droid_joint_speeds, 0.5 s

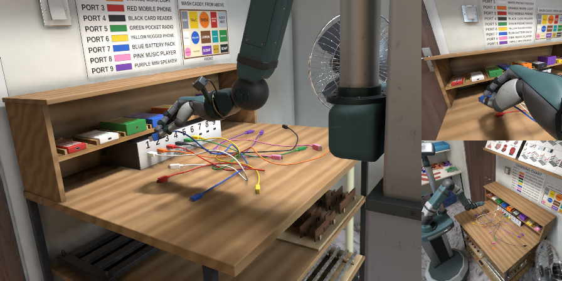R joints -94 45 116 -52 54, -20 629 931, -53 60 -60, 60 77 24, 1, tips 16 35 124, 23 49 124, 6 53 125. Torso joints 645. Base. Camera -611 7 1117, 75 61 -25, 61 -79 -8

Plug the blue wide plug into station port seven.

[0.00, 0.00, 0.00, 0.00, 0.00, 1.00, 0.000, 0.000, 0.000, 0.000, 0.000, 0.000, 0.000, 0.000, 0.000, 0.000, 0.078, 0.000, -0.001]
